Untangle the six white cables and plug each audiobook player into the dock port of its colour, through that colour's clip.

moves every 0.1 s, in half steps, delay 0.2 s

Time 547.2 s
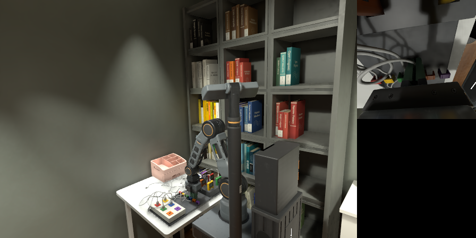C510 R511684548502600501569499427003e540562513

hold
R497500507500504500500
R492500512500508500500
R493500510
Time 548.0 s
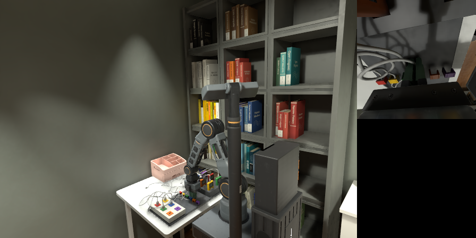C510 R509684550502600501566500425003e539563514

hold
hold
R500500500500500500514
hold
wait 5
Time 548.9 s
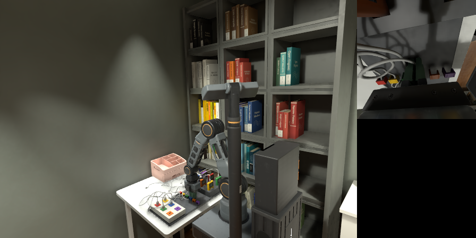C510 R509684549502600501566500425003e539563514

hold
hold
hold
hold
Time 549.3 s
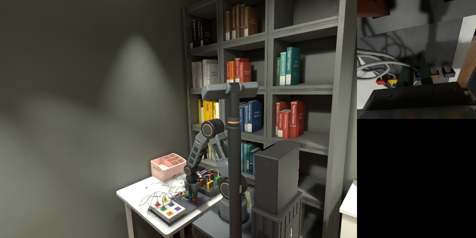C510 R509684549502600501566500425017e539563514

R500472500
R498446499
R494426495
R487420490
R484414488
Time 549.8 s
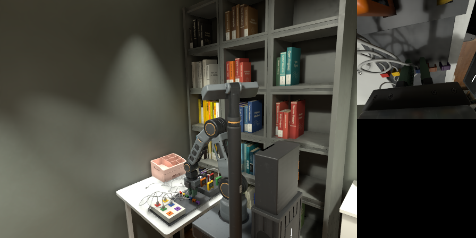C510 R509677549502600501566500425017e542561510

R482418487
R489448490
hold
hold
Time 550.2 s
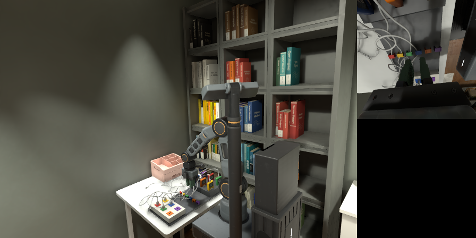C510 R506659547501600502566500425017e551557499

hold
hold
R473498545500514500500
R447494590500530500500
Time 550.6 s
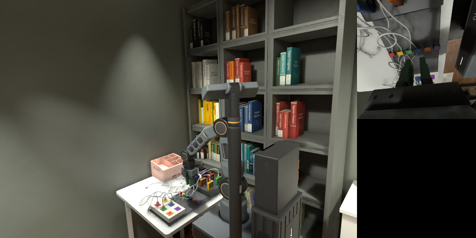C510 R506659546502600501566500425017e552557498

R434494615500544500500
R437494612499554502500
R438496610501560503500
R440506606501560503500
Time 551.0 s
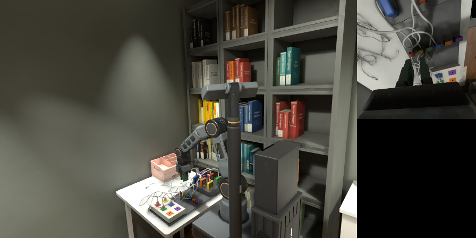C510 R495658564502600500547500412017e543560509

R447532590501560503500
R460564572501558503500
R472590551502552501500
R480596535502544501500
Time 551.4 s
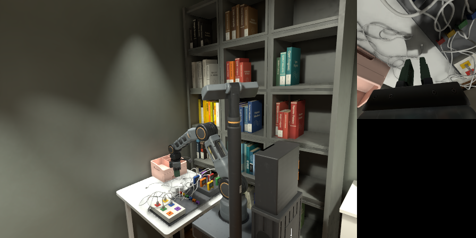C510 R484662584500600499506499400017e532569524

R486578520502526501500
R492548512501510503500
R497520505
R499506502500500500500
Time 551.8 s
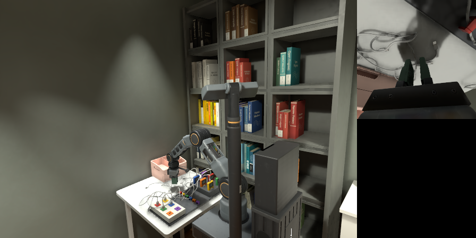C510 R480679590500600500481500402017e524580535

hold
hold
hold
R500518500
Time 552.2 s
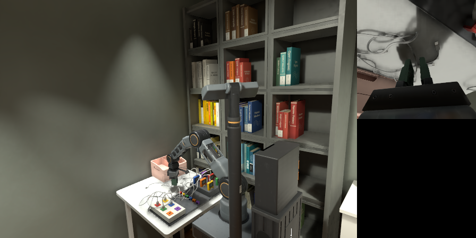C510 R480680590500600500481500402017e523581536

R500536500
R500540500
R500530500
R500518500
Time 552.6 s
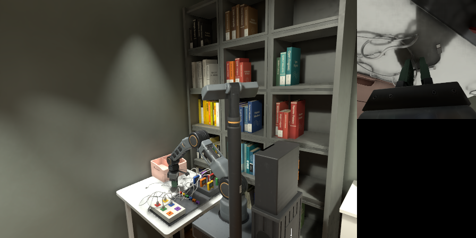C510 R480685590500600499481500402017e522583538

R500506500
hold
R500498500500500500492
R500500500
hold
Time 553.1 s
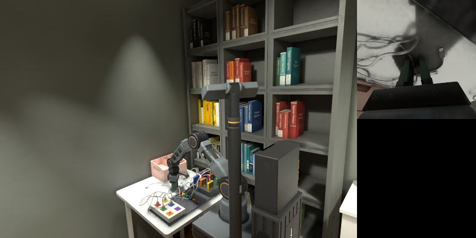C510 R480688590500600500481500402017e521585539

hold
hold
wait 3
R500500500500500500497
hold
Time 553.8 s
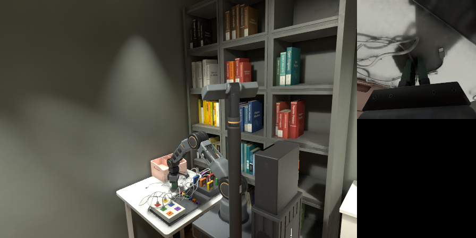C510 R480688590500600500481500402009e521585539

R500500500500500500497
hold
hold
R493472501
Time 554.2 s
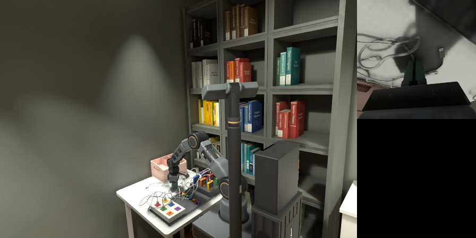C510 R480688590500600500481500402002e521585539

R486444502
R483428503
R483432503
R481430502
